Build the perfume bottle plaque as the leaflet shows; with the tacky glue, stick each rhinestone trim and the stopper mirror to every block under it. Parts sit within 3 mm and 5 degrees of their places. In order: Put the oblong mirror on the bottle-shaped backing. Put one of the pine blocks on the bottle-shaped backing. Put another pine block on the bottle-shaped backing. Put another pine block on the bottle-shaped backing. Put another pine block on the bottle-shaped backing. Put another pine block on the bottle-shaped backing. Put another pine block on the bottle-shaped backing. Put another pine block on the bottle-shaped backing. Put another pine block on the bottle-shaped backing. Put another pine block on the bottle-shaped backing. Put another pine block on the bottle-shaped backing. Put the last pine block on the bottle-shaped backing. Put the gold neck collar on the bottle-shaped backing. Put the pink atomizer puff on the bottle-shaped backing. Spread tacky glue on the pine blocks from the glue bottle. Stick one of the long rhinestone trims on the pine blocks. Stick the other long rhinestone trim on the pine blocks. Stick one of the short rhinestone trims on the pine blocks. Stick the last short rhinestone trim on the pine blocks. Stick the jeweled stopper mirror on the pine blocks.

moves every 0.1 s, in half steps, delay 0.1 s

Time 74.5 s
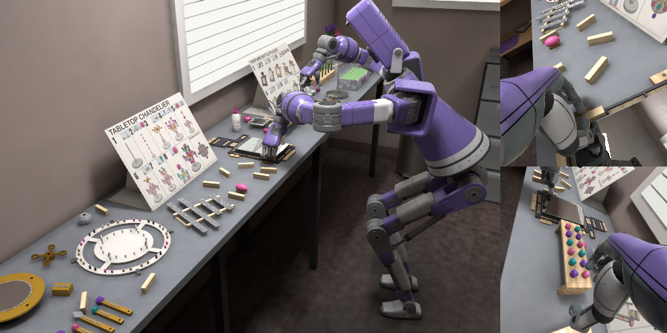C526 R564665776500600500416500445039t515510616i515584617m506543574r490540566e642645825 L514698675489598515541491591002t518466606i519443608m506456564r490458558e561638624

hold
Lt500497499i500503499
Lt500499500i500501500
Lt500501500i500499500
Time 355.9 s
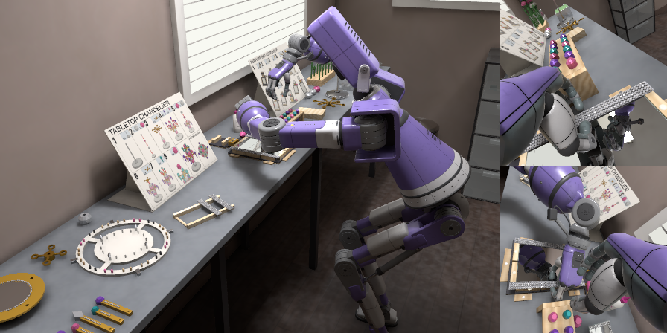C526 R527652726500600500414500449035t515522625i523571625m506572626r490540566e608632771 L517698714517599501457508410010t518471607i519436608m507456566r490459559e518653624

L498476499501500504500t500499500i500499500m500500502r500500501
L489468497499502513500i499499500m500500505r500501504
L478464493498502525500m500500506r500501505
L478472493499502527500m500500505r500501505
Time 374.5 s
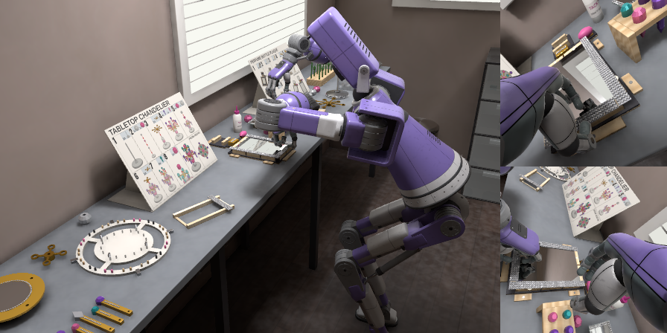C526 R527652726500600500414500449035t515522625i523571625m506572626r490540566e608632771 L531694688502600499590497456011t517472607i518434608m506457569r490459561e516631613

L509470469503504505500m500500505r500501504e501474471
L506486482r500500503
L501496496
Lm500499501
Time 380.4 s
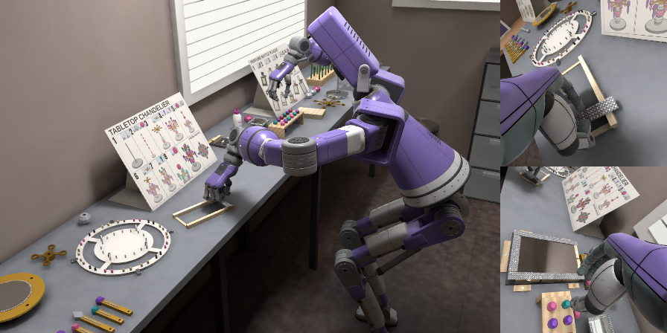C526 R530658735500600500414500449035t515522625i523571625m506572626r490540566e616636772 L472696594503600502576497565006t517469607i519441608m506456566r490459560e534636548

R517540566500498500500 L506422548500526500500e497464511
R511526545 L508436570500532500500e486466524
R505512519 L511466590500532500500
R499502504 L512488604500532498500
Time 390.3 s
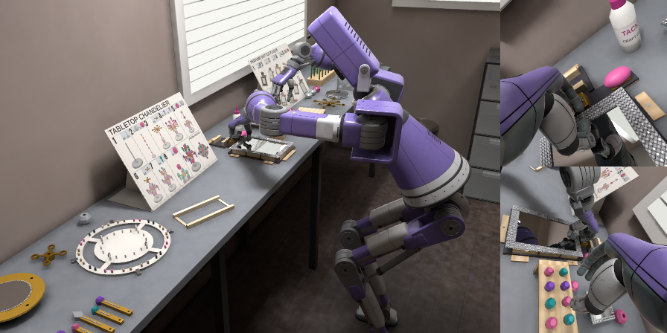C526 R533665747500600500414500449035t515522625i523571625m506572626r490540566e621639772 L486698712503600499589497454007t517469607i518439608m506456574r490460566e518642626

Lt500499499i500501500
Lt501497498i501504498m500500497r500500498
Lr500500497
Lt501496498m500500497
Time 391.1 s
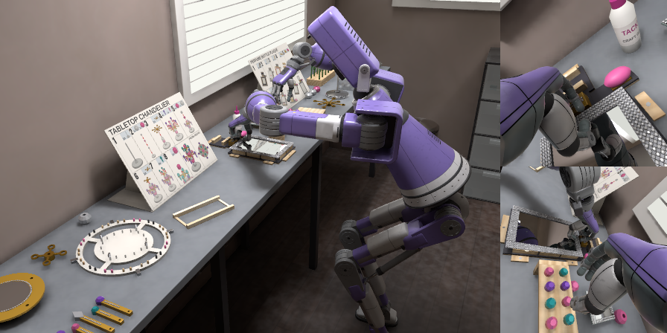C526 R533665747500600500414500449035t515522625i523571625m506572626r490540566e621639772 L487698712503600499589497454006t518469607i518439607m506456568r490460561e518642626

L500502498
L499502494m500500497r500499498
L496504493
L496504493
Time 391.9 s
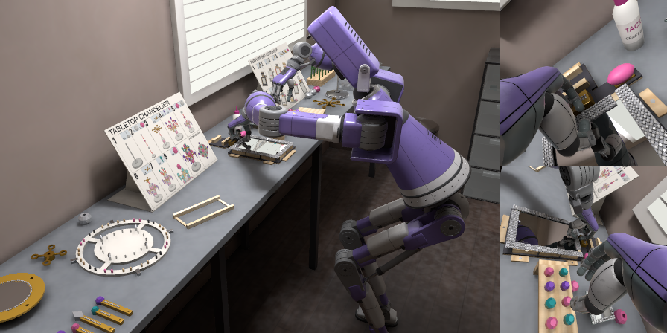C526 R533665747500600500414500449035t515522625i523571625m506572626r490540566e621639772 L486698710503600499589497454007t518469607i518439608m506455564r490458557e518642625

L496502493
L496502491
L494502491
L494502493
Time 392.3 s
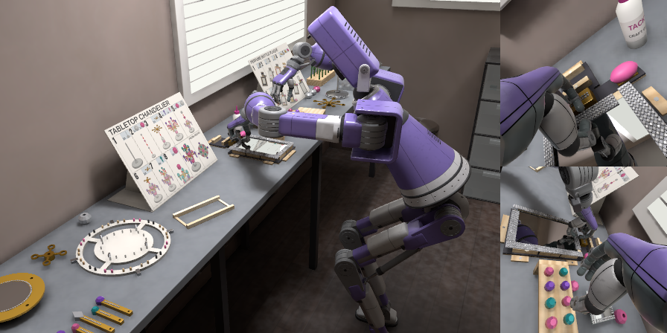C526 R533665747500600500414500449035t515522625i523571625m506572626r490540566e621639772 L485698709503600499589497454007t519469607i518439607m506455564r490458557e517642623

hold
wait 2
L500502498
L500502500500498500500
L500502502
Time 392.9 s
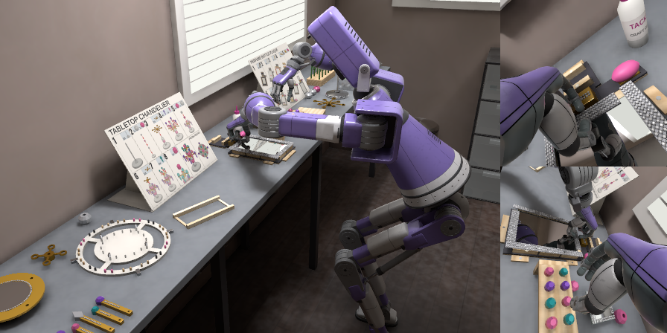C526 R533665747500600500414500449035t515522625i523571625m506572626r490540566e621639772 L485698709503600499589497455007t519469607i518439607m506455564r490458557e517642623

L501502504
L501502506
L501502506
L503502505500500500500
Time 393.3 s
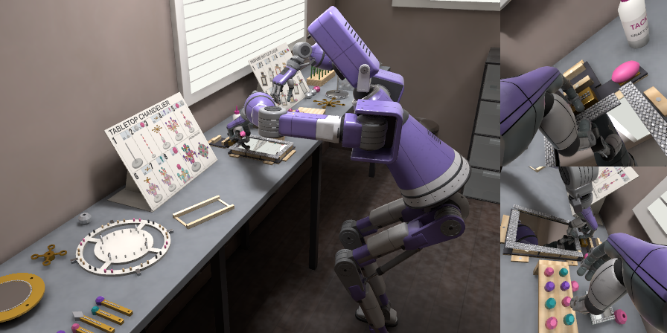C526 R533665747500600500414500449035t515522625i523571625m506572626r490540566e621639772 L485698709503600499589497455007t518469607i518439607m506455564r490458557e518642624

hold
hold
hold
Lt499498499i500502500
Lt499500500i500501500
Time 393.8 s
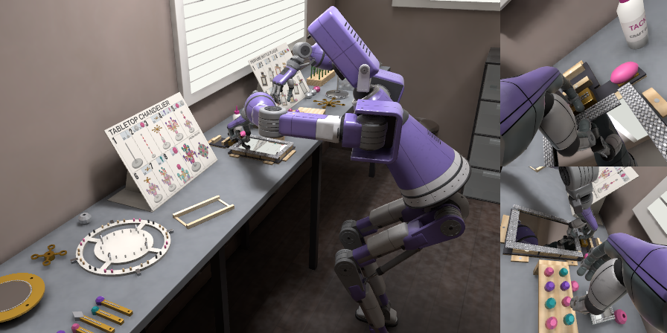C526 R533665747500600500414500449035t515522625i523571625m506572626r490540566e621639772 L485698710503600499590497456007t518469607i518439607m506455564r490458557e518642624

Lt500501500i500499500
Lt500502500i500498500
Lt501503500i500497500
hold
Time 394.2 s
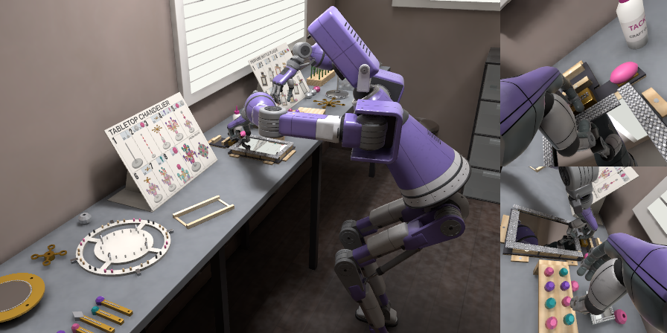C526 R533665747500600500414500449035t515522625i523571625m506572626r490540566e621639772 L485698710503600499589497455009t518471607i518438607m506455564r490458557e518642624

Lt500501500i499497501
hold
L498500500i500497501
L498498500
L500490500i500496501
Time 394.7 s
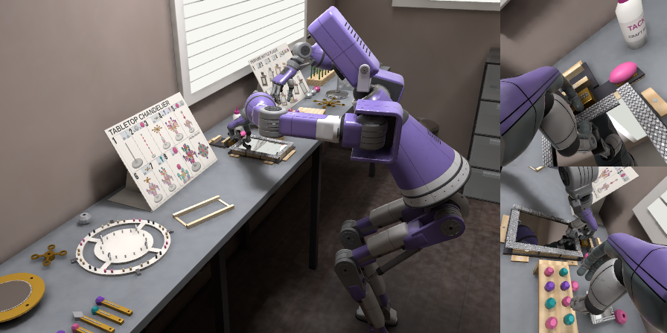C526 R533665747500600500414500449035t515522625i523571625m506572626r490540566e621639772 L485698710503600499589497455010t518472607i518437607m506455564r490458557e518642624

L500478498
L503470487500500502500
L509466471501500506500i500501500m500501503r500501503e491472463
L509472471503500505500m500500506r500501505
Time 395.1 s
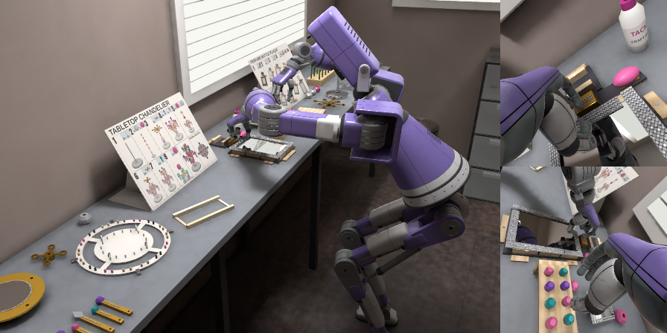C526 R533665747500600500414500449035t515522625i523571625m506572626r490540566e621639772 L486693708501600499589498455012t518472607i518434608m506455564r490458557e517638620

L504486484m500500506r500501506
Lm500500506r500501505
Li499500500m500501505r500501504
hold
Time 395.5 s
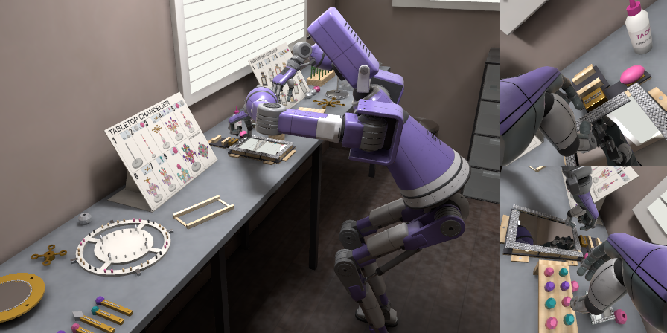C526 R533665747500600500414500449035t515522625i523571625m506572626r490540566e621639772 L487690705500600501589501455011t518472607i518435607m506456572r490460564e516637618

L500508508498502499500t499503499i499497500r500500501
L498522525497502497500
L498528532499502496500t499503500i500497500
L496526526499502496500
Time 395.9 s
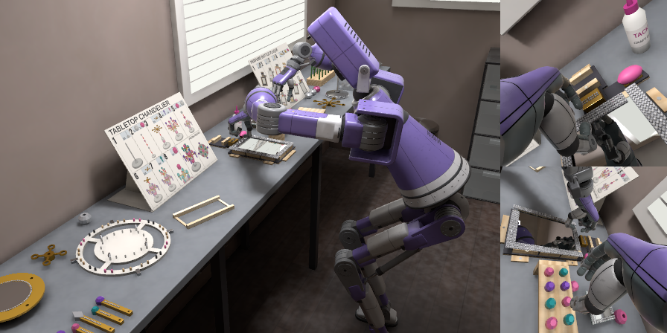C526 R533665747500600500414500449035t515522625i523571625m506572626r490540566e621639772 L486694709502600499589498454015t517474606i517432608m506457574r490460566e517639623

L497522513
L500520506
L500514502500500500500
L500508500
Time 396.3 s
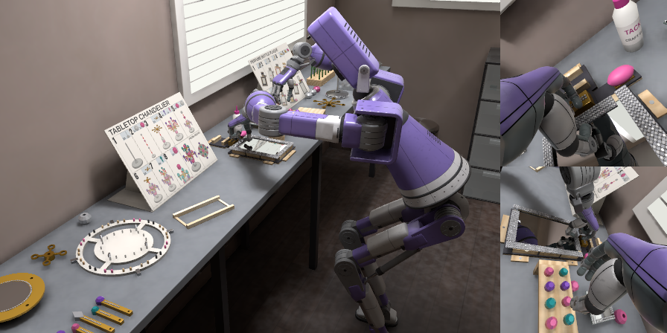C526 R533665747500600500414500449035t515522625i523571625m506572626r490540566e621639772 L486698711503600499589497454016t517475606i517431607m506457574r490460566e518642625

hold
hold
Lt500495500i500504501
hold
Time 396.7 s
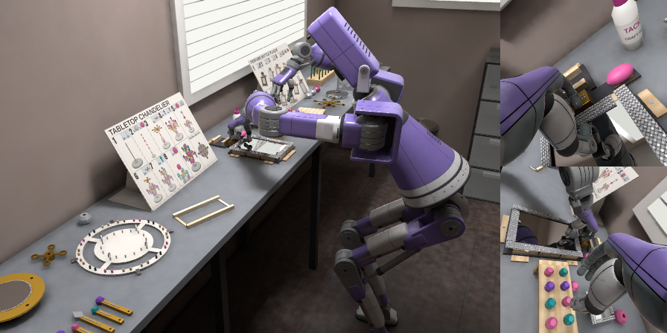C526 R533665747500600500414500449035t515522625i523571625m506572626r490540566e621639772 L486698711503600499589497454015t517475606i517432607m506457574r490460566e518642625

Li500504501
Li500504501
Lt500499500i500504501
Lt500498500i500504501
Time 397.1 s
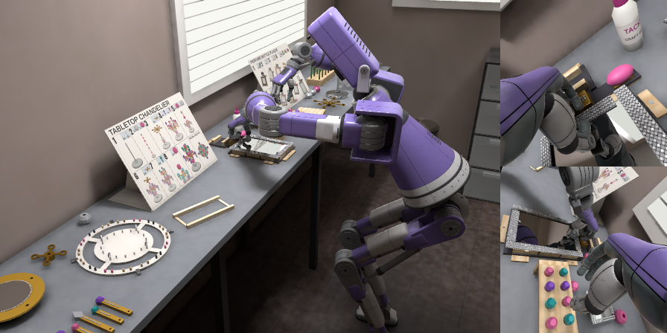C526 R533665747500600500414500449035t515522625i523571625m506572626r490540566e621639772 L486698711503600499589497454008t517470606i518437607m506457574r490460566e518642625

Lt500497500i500504501
Lt501500499i500501500
Lt501498498i501502498m500500499r500499499
Lt501497498i501503498m500500497r500500497
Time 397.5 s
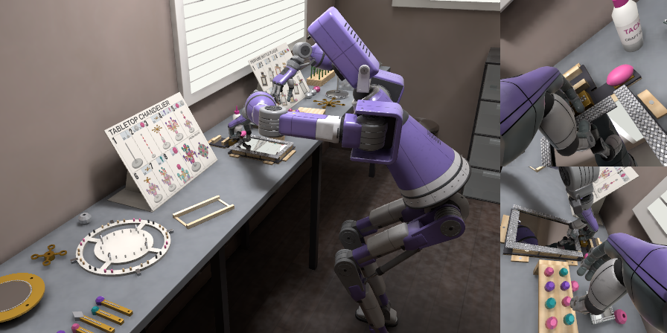C526 R533665747500600500414500449035t515522625i523571625m506572626r490540566e621639772 L486698711503600499589497454007t517470607i518440608m507457574r490460566e518642625

Lt500496499i500504499
Lm500500497r500500497
Lt500497498m500500497r500500497
Lm500500497
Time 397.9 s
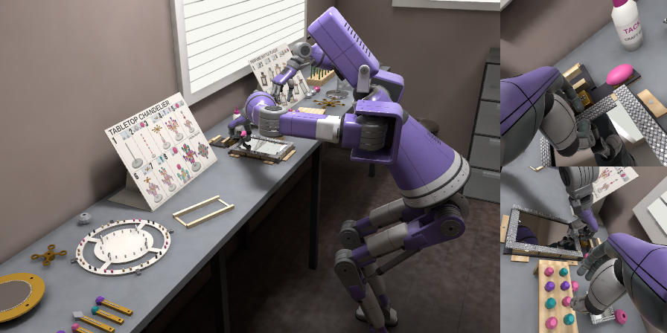C526 R533665747500600500414500449035t515522625i523571625m506572626r490540566e621639772 L486698711503600499589497454006t517469607i518439608m507457570r490460562e518642625

Lm500500497r500500497
L500504500
L500504502i501504498m500500497r500499498
hold
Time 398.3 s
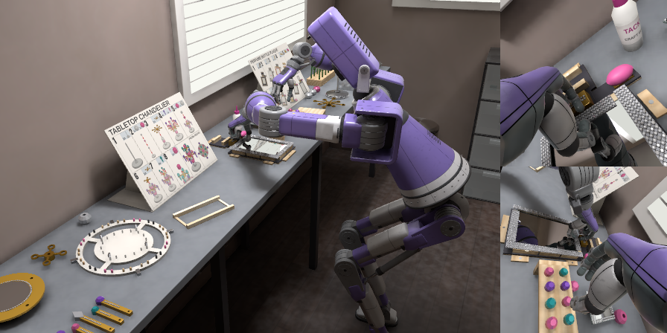C526 R533665747500600500414500449035t515522625i523571625m506572626r490540566e621639772 L486698711503600499589497454006t518469607i518439608m507457567r490460559e518642625

L501504504
Lm500499499r500499499
L503504503
hold
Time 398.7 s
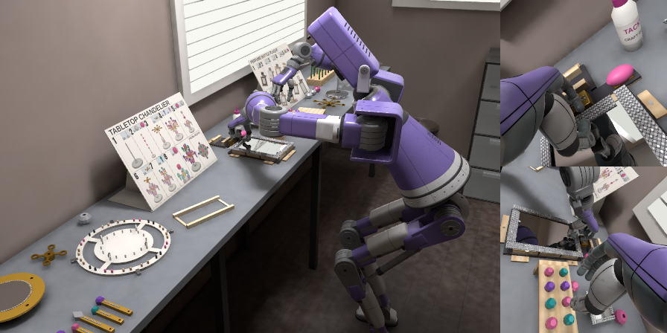C526 R533665747500600500414500449035t515522625i523571625m506572626r490540566e621639772 L486698711503600499589497454006t518469607i518439607m507456565r490458558e518642626

hold
L501504506
L502502508
hold
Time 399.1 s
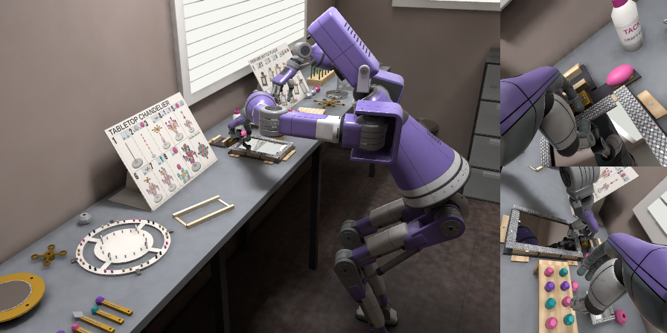C526 R533665747500600500414500449035t515522625i523571625m506572626r490540566e621639772 L486698712503600499589497454006t517469607i518439607m507456565r490458557e518642626

hold
L502502501
L500502500
hold
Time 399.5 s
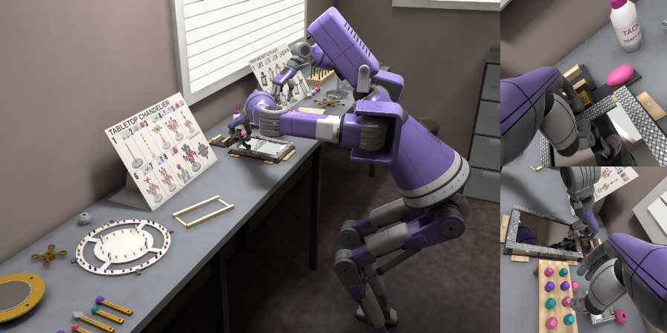C526 R533665747500600500414500449035t515522625i523571625m506572626r490540566e621639772 L486698712503600499589497454006t517469607i518439607m507456565r490458557e518642626

hold
Lt500498499i500502499
Lt499500500i500501500
Lt500501500i500499500
Lt500502500i500498500
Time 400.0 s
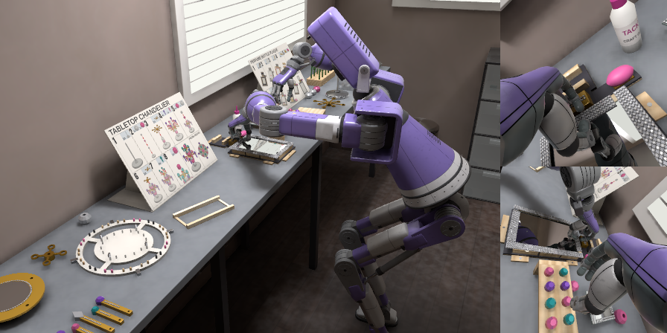C526 R533665747500600500414500449035t515522625i523571625m506572626r490540566e621639772 L486698712503600499589497454007t517469607i518439607m507456565r490458557e518642626

Lt500503500i500497500
Lt500502500
hold
Li499498501
L500500500
hold
L500492498i500498501
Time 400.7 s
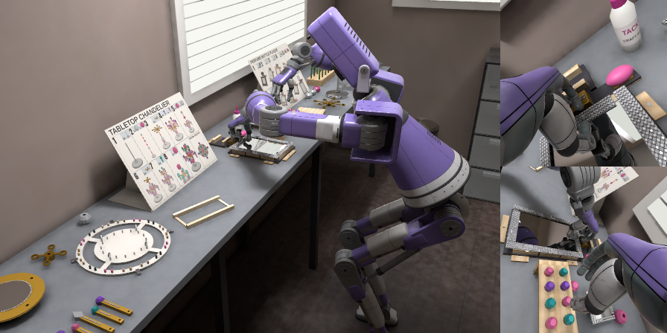C526 R533665747500600500414500449035t515522625i523571625m506572626r490540566e621639772 L486698712503600499589497454011t517472607i518436607m507456565r490458557e518642626

L501478496
L503468487500500502500m500501503r500501503e496476484
L508464473501498506500m500501506r500501505e492468469
L509470471503496505500i500501500m500500506r500501506e491478465
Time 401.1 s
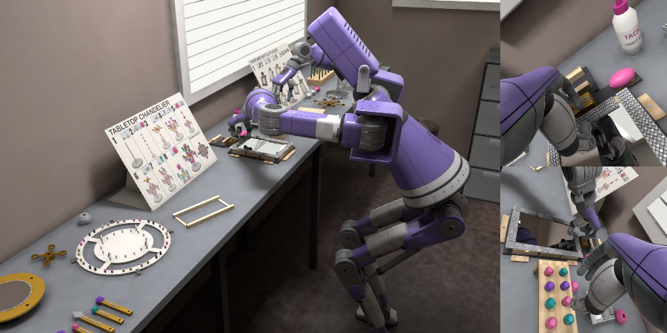C526 R533665747500600500414500449035t515522625i523571625m506572626r490540566e621639772 L487692709501600499589499454011t517472607i518434608m507457567r490459560e517638622

L504488484m500500506r500501505
L501498496500500500500
Lr500500502
L500500500m500500501
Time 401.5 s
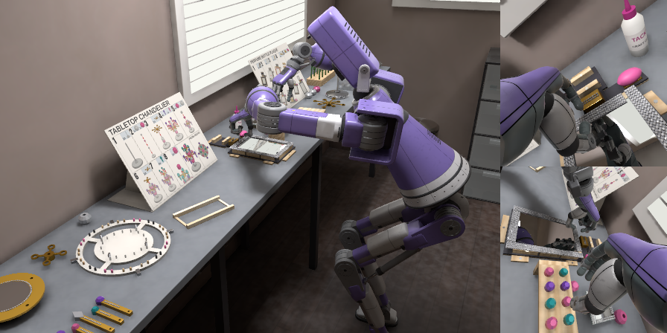C526 R533665747500600500414500449035t515522625i523571625m506572626r490540566e621639772 L488690707500600500589500455011t517472607i518435608m507457573r490460565e517637620

Rt500499500i500502501 Lr500500501
Rt500492501i500510502m500505501r500499505
Rt500480502i499519502m500517502r499501524
Rt500472499i498528499m499525501r498527550
Rt501475497i498524497m498525499r498555549
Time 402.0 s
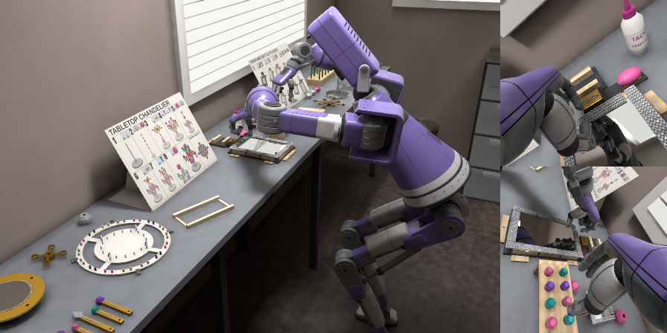C526 R533665747500600500414500449071t514503626i523591628m506587628r489542594e621639772 L488690707500600500589500455011t517472607i518435608m507457574r490460566e517637620

Rm498519498r498563528
Rr500536506
Rr500517498
Rr500507498
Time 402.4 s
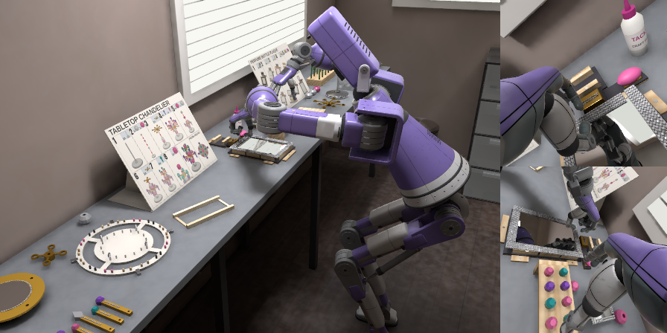C526 R533665747500600500414500449096t515489623i521604625m504606626r488601623e621639772 L488690707500600500589500455011t517472607i518435608m507457574r490460566e517637620

R493502506500510500500 L501486489500504500500
R480504518500526500500 L503460472500508500500
R467504525500540500500r500501500 L506444449500512500500
R458506531500550500500 L508444426500516500500
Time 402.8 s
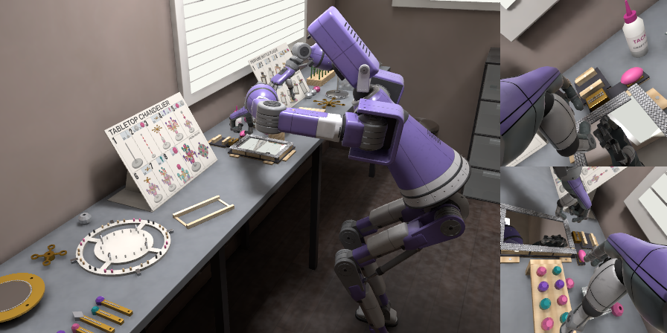C526 R529666750501600500407500464096t515488623i521604625m504606626r488606621e620639772 L488683701499600500587501450011t517472607i518435608m507457574r490460566e515633612

R456506536502556501500 L511456406500518498500e496476394
R454506537502558501500 L511470396500518498500e502482388
R454506537500558502500 L512480392500518500500e511492382
R456508536500558500500 L513482391500518500500
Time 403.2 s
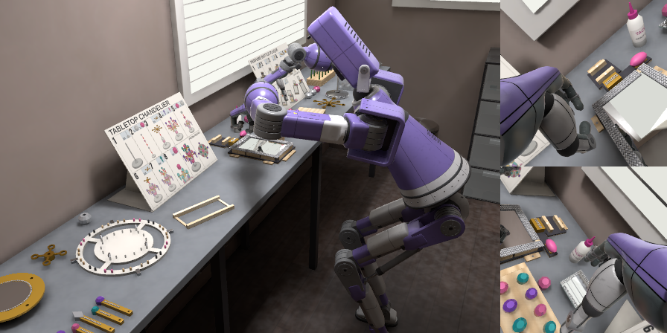C526 R518667758500600500400500506096t515488623i521604625m504606626r488607621e614638772 L491675679499600501579501439011t517472607i518435608m507457574r490460566e516630588

R461514533502552500500 L514484393500518498500
R468524529502546501500 L513486391497518497500
R477534522502532501500 L512484394498518499500
R487548516e492504500 L512482394500518498500e552506398
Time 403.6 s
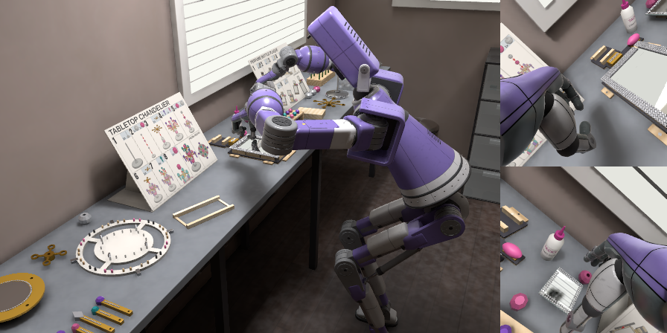C526 R511673765500600500408500539096t515488623i521604625m504606626r488607621e607637771 L494671654499600500569501428011t517472607i518435608m507457574r490460566e523632565

R494558510e500504502 L513484389500518498500e561506400
R498558507500500500500e504512501 L513484391500518498500e567510408
R501542504 L513484396500518498500e568514421
R501522504 L512482392500518498500
